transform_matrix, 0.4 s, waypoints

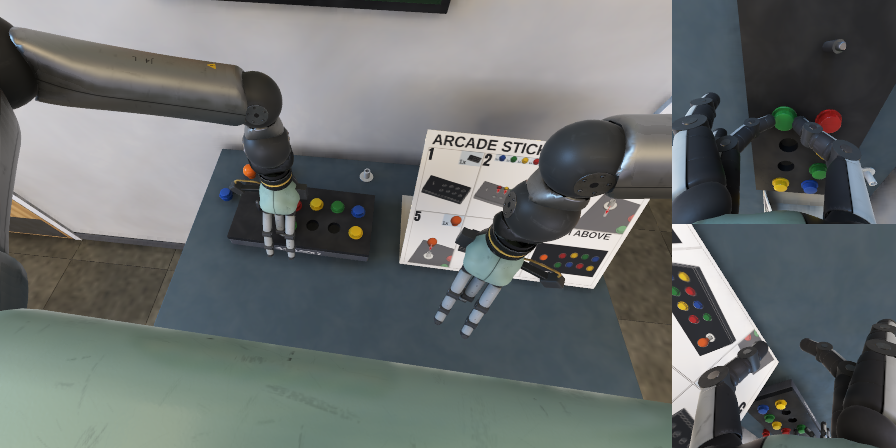R 357 -200 924, 0 1 -100, -94 35 0, 37, tips 0 -28 145, 23 98 133, 0 26 146, -23 98 133. L 463 163 863, -3 -3 -100, 100 -1 -3, 18, tips 0 19 144, 23 -78 145, 0 -17 146, -23 -78 145. Base. Head 8 60. Camera 121 9 1476, 49 7 -87, 14 -99 0
right matrix: -0.351 -0.936 0.004 0.357 -0.936 0.351 0.008 -0.200 -0.009 -0.001 -1.000 0.924; gripper: 0.037; thumb: 0.000 -0.028 0.145; index: 0.023 0.098 0.133; middle: 0.000 0.026 0.146; ring: -0.023 0.098 0.133
left matrix: 0.011 0.999 -0.033 0.463 1.000 -0.012 -0.029 0.163 -0.029 -0.033 -0.999 0.863; gripper: 0.018; thumb: 0.000 0.019 0.144; index: 0.023 -0.078 0.145; middle: 0.000 -0.017 0.146; ring: -0.023 -0.078 0.145
base: 0.000 0.000 0.000
head: 0.139 1.045

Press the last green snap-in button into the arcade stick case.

right index: 0.023 0.102 0.130; ring: -0.023 0.102 0.129
left matrix: 0.012 0.999 -0.032 0.462 1.000 -0.013 -0.028 0.163 -0.028 -0.031 -0.999 0.856; gripper: 0.004; thumb: 0.000 0.007 0.140; middle: 0.000 0.001 0.139
head: 0.137 1.042
